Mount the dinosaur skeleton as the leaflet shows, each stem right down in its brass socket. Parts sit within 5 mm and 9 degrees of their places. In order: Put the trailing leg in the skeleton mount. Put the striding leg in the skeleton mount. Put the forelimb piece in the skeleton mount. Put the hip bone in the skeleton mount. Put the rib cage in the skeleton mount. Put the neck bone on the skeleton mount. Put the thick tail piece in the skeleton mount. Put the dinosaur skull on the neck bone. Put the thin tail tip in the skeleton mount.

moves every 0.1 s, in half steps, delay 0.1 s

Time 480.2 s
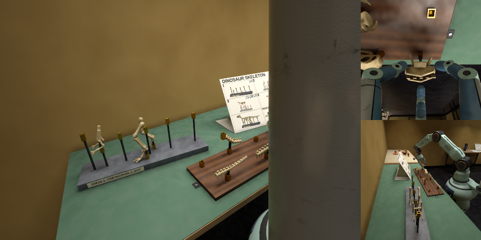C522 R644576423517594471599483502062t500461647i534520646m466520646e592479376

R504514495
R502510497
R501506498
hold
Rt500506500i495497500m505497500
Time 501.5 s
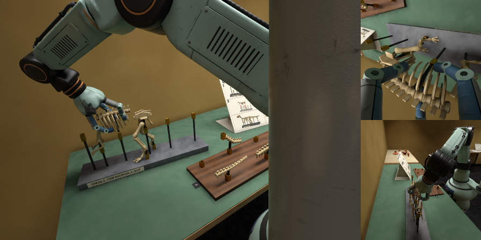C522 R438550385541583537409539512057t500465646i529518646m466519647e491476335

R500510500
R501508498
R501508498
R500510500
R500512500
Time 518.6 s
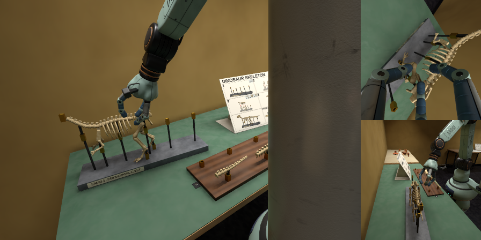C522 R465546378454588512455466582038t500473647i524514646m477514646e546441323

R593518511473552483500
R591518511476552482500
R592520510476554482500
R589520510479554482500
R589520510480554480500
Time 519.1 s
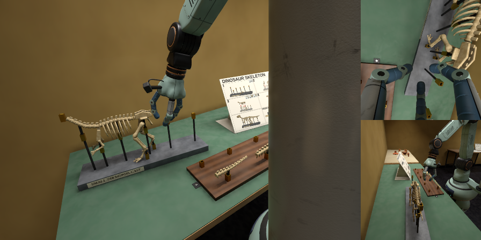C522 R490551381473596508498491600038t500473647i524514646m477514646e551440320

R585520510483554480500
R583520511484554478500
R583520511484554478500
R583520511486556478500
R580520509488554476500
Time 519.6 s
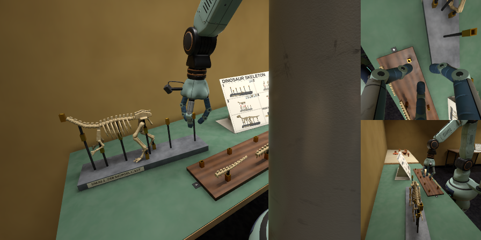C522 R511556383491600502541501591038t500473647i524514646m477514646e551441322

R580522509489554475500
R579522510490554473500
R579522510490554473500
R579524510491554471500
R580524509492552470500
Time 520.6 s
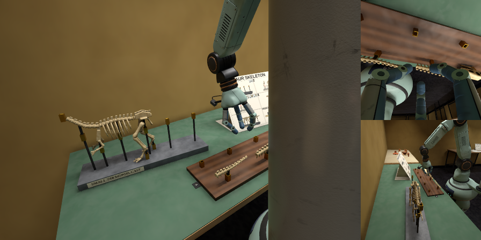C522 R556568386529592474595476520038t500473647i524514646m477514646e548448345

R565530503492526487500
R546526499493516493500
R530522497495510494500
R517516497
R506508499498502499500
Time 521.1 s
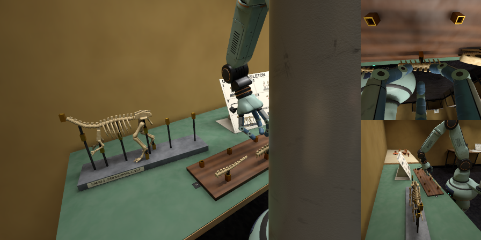C522 R570575386531587462595468504038t500473647i524514646m477514646e551453355

hold
hold
R501502498
R505512494
R508522489
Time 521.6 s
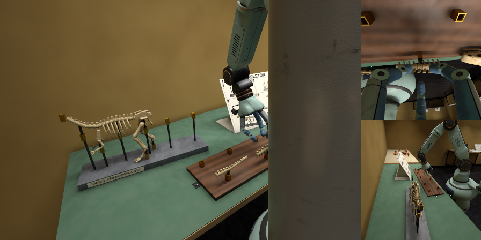C522 R570577384531587462595468504038t500473647i524514646m477514646e551454356

R511526488
R511524488
R509522487
R508518489
R506516492
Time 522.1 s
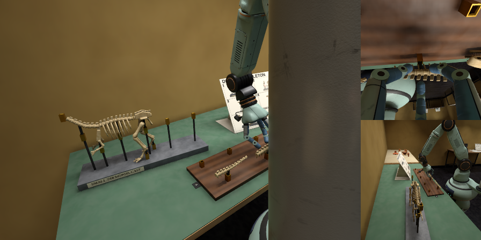C522 R573583382531587462595468503038t500473647i524514646m477514646e552456359

R505512494
R502510497
R501506498
hold
hold
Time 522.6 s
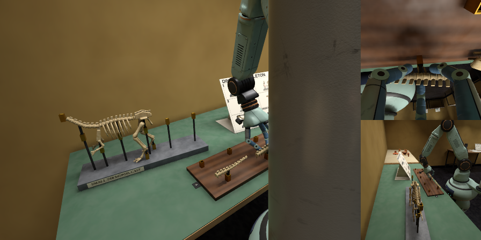C522 R574585381531587462595468504038t500473647i523514646m477514646e552456360

Rt500506500i496497500m504497500
Rt500512500i490494500m510494500
Rt500512500m510494500
Rt500506500i491495500m506497500
Rt500501500i496498500m500500499
Rt500503498i498499499m504498498
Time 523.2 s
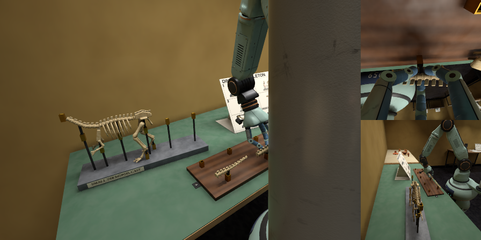C522 R574585381531587462595468504019t500484647i514508647m483510647e552456360

Rt500507497i494497496m508495496
Rt500508497i493497496m510494496
Rt500506498
Ri495499498
hold
Rt500505497i495500498m509493495
hold
R502498501t500506497m510493495
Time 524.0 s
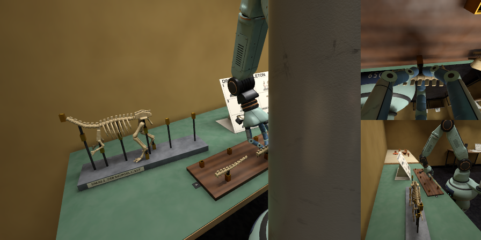C522 R574585381531587462595468503014t500486646i512506645m485509647e552456360

R502490501
R500478500
R500470500i494500498m511492494
R500468500500498500500t500506497
R494460501i493500497
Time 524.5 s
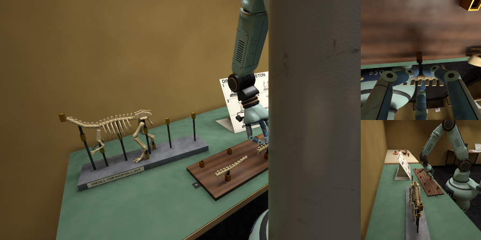C522 R574579381531587462595468504014t500487646i512506645m485509647e553453355

R483452503500494500500t500507497
R461450509501482498500m512491493
R442452512501468498500
R435456515502456501500
R438464514502446501500
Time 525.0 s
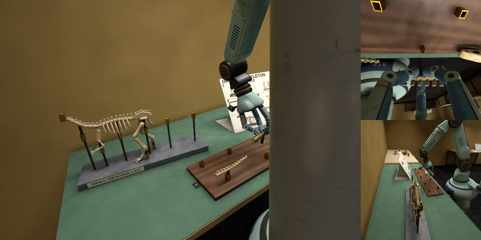C522 R563567384539588472591468525013t500487646i512506645m485509646e548448344

R446470510502442501500
R447474508502440501500
R449476510502440501500i493501498m512490493
R449478510502440501500
R449478510503442502500
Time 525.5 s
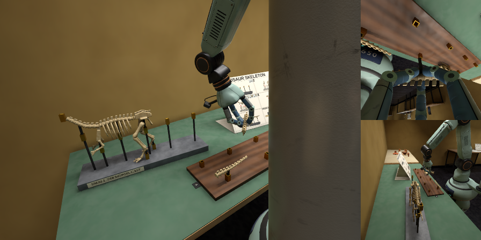C522 R550560387547588496568467566013t500487646i512506645m485509647e546444332

R449478510503442502500
R449478510502440501500
R451478509502440501500
R450478511503440502500
R450480511503442502500
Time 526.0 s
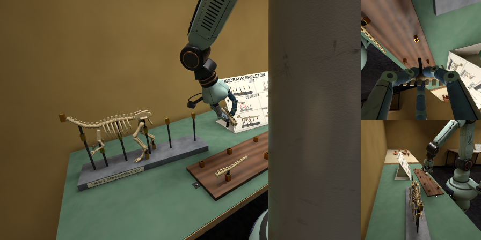C522 R535554391539589525517466592013t500487646i511506645m485509647e549441323

R450480511503442502500
R450482511503440502500
R450482511502440501500
R450482511502440501500
R451482514503440502500
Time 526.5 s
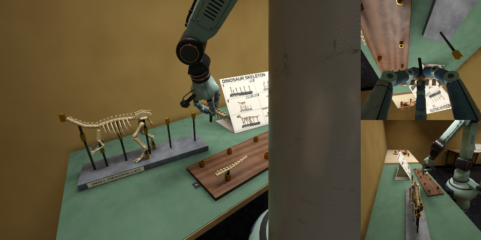C522 R522549394521588542471464589013t500487646i511506645m485509647e554440316

R452482512503440502500
R452484512503442502500
R453484513504444501500
R458486514504448501500
R462490512503454502500i494502498m513490492
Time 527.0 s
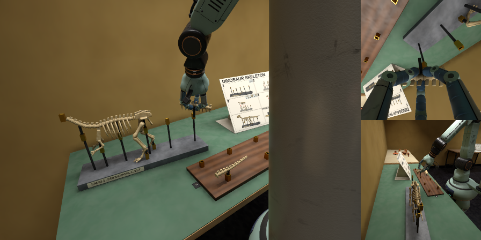C522 R507545398492587549427462556013t500487646i511506645m485509647e556439313

R466492510502460501500
R469492509502464501500
R469492509502466501500
R467492511503468500500
R462494512503468500500
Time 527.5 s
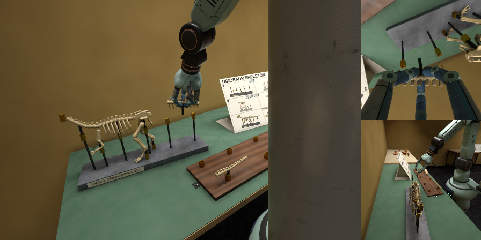C522 R498543400476586545414460531013t500487646i512506645m485509646e554439315

R455496511502470501500
R451500514502476501500
R448508514500482500500
R464516509500490500500
R483520503
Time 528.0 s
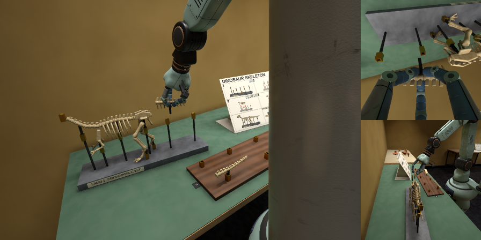C522 R485543403467586539409460511013t500487646i512506645m485509646e549441322

R496512499
hold
R500500500
hold
hold
R500502503498498503500
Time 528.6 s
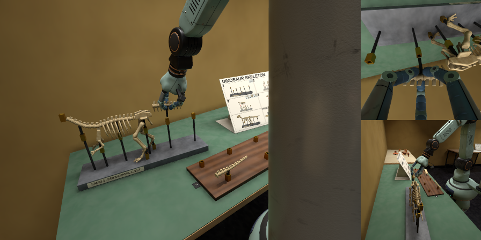C522 R484546404467586539409460510013t500487646i512506645m485509646e548441324

R500504503495496504500
R500506503
R499510502499500502500
R500512500
R500508500
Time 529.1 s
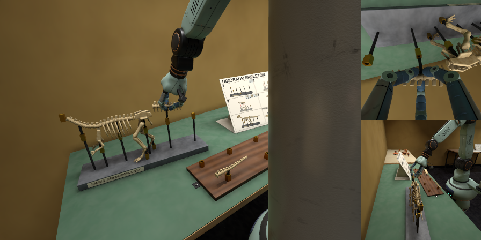C522 R484548404464586536410458510013t500487646i512506645m485509646e547442325

R500506500
R500510500
R501512498
R500512497500500497500
R498512499502500494500
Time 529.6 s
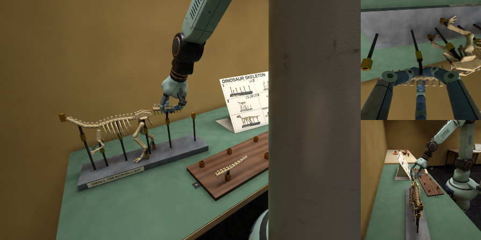C522 R484550404465586536409459510013t500487646i511506645m485509646e546442327

R497510498502500494500
R497510498502500494500t499506497i495501498m514491492
R496510499504500495500
R496508499502500497500
R498504499
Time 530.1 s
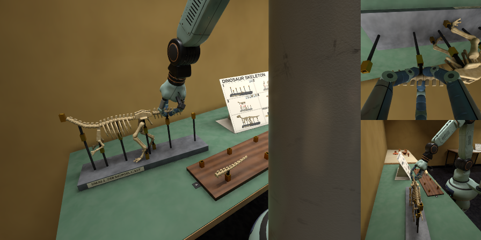C522 R483553404469587538407463509013t500487646i512506645m485509646e544443328

R500504500501500498500
R500504500
hold
hold
Rt499503499i497501499m508494496
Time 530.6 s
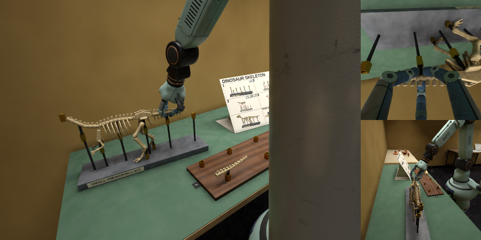C522 R483553404470587539407464509013t500488646i512506645m485510646e544443328

Rt500501500i499500500m502499500
Rt500498500i502501500m499501500
Rt500496500i503502500m497501500
Rt500492500i506504500m495502499
Rt500491500i506504501m495502499
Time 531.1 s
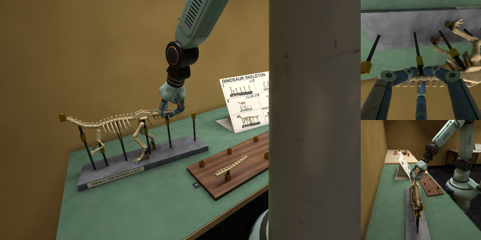C522 R483554404470587539407464509021t500483646i515508645m482511647e544443328

Rt500494501m498500500
hold
Ri501501501
hold
hold
R504490495t500491500i509505500m492505500
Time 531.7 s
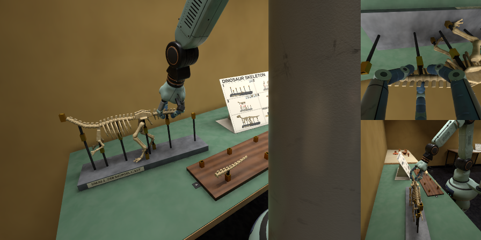C522 R483554404470587539407464509030t500477647i520511647m480512647e544443328

R508478489t500486500i512507500m488507500
R517468483
R527466483i506504500
R544474487498500499500
R559486494
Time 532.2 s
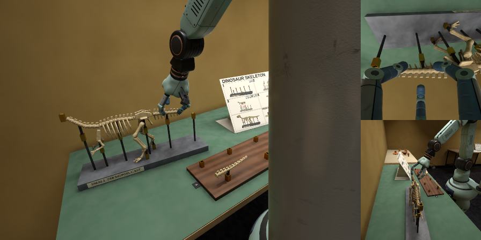C522 R489547400470587539407464509058t500463647i532518647m468518647e550440320

R568496498497498500500
R573502499
R577506499496498499500
R579506500493498500500
R583510501492496501500
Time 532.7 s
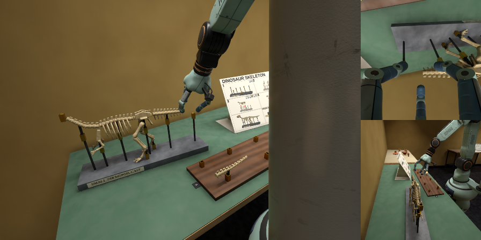C522 R509547399468588534408463509058t500463647i532519647m468519647e555439314

R588512502492496501500
R590512501493496500500
R590514501491494499500
R595516502490494500500
R598518505489494502500
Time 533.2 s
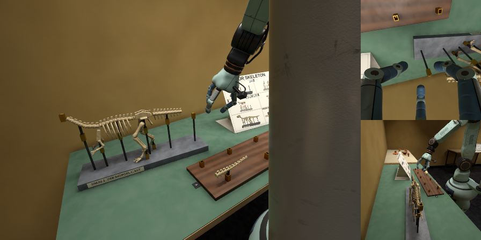C522 R533550399464590526408461507058t500463647i532519647m468519647e554440316

R601520504489496502500
R605522502490494500500
R608524502488494499500
R606524503487494501500
R608526504487494501500
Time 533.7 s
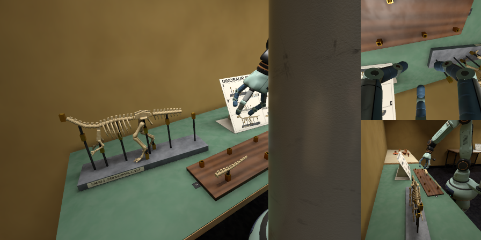C522 R563556400459590514409458506058t500463647i532519647m468519647e559442330

R606526503487494501500
R605528502489494502500
R606528503490494500500
R604530504488494499500
R604530504487494501500
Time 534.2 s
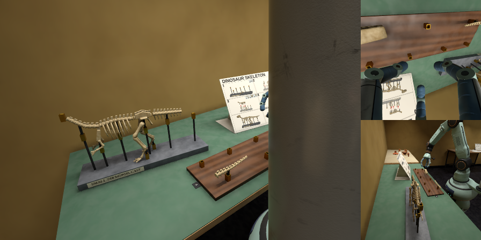C522 R591563401457590503410457506058t500463647i532519647m468519647e575450347

R604532504489494502500
R601534504490496500500
R591534504493496500500
R582534503496498499500
R566534501
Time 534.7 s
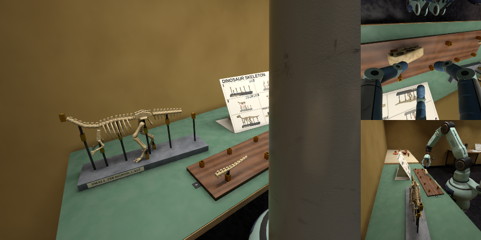C522 R616571402455589495411455506058t500463647i532519647m468519647e593462357

R549532501498500499500
R527526500
R513522499
R504514501
hold
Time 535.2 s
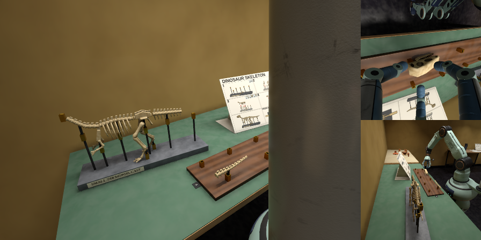C522 R622577402455589495411456506058t500463647i532519647m468519647e599468360

R500500500
hold
R498502499
R493512500
R487524501499498502500
R484526501
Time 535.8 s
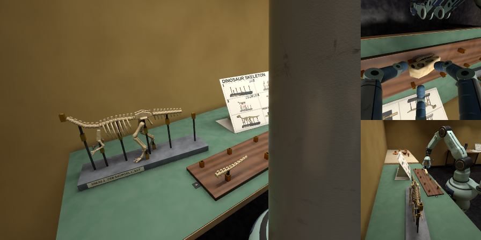C522 R621579402455589495411456506058t500463647i532519647m468519647e600468361

R484524501
R486522499498500499500
R488520499
R493516500
R494514498
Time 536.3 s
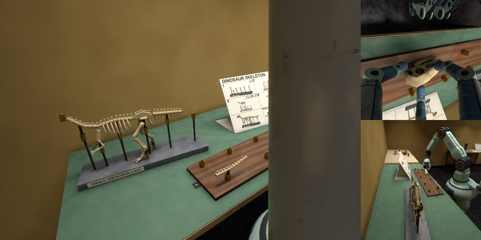C522 R617585402455589493411456506058t500463647i532519647m468519647e599470363

R496510499
R497506500
hold
hold
Rt500506500i495497500m505497500
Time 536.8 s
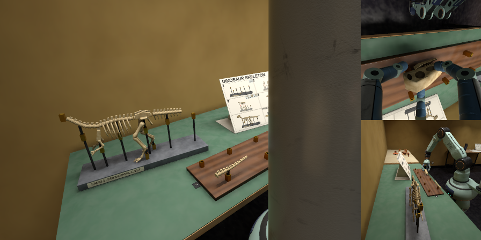C522 R617587402455589493411456505058t500463647i532519647m468519647e599471364

Rt500512500i489494500m510494500
Rt500513500i489494500m510494500
Rt500502500i496497500m505497500
Rt500504498i495497498m505497498
Rt500508496i491495495m511494495
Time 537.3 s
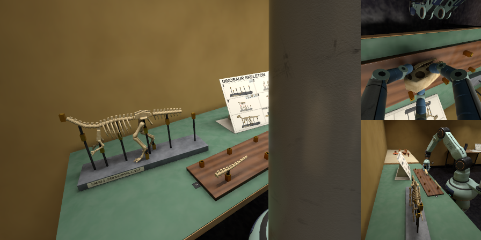C522 R617587402455589493411456506037t500474646i522512646m476514647e599471364

Rt500511496i487493494m514492494
Rt500508497i491496496m511494495
Rt500505498i495499498m509495496
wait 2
R500490500
R500480500
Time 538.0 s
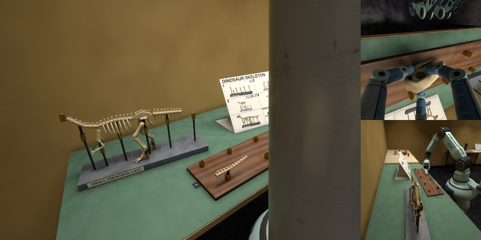C522 R617587402455589493411456506032t500476645i519508644m476514646e599470364

R500474500
R497472500
R494466501t500505498i494499498m510493496
R488460499t500506498i493499498m511492496
R466458495t500507498i491498497m513491495
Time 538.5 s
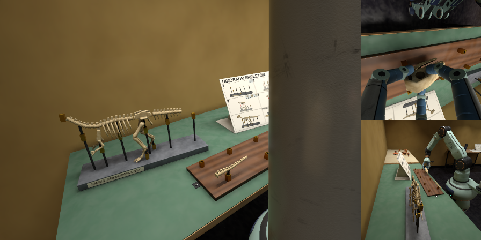C522 R615578402456589493410456506032t500477645i519508644m476514646e596465360

R443458490499500502500
R419458488
R408460487t500506497i492500497m514492494
R401462487
R399462486499502502500
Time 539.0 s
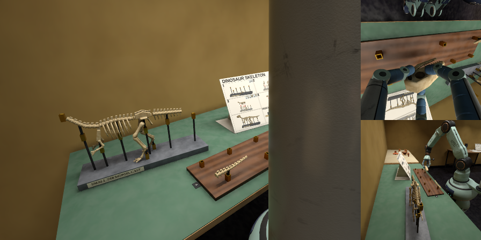C522 R594567399456589493410456506030t500478645i518507644m476515646e580454353

R397462485t500505498m513491494
R399464486500502503500
R396466486
R396466486499502504500
R395466485
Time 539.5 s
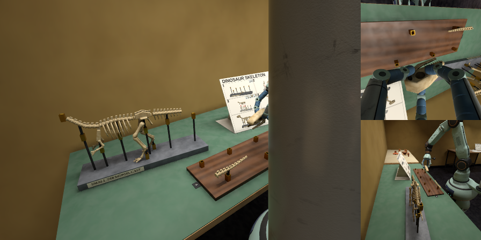C522 R566557394455589494411455508030t500478645i518507644m476515646e564445340

R396468486500502503500
R396468486500504503500i492502497
R396468486
R393468487499502504500
R393470487499502504500
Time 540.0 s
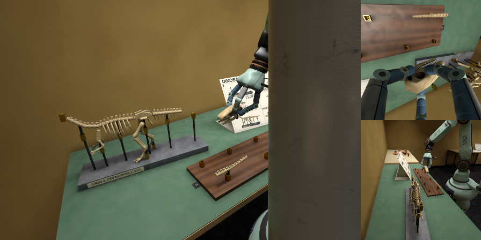C522 R541550390454589495411455509030t500478645i518507644m476515646e555441325

R393470487
R395470485499502504500
R395470485499504504500
R393470487
R393470487499502504500
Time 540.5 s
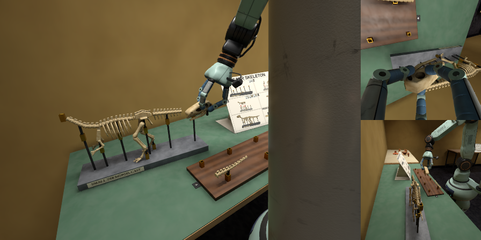C522 R512542386453588495412454512030t500478645i518507644m476515646e553440317

R392472486499502504500
R392472486i491503497
R393472487500504503500
R393472487499504504500
R393472487
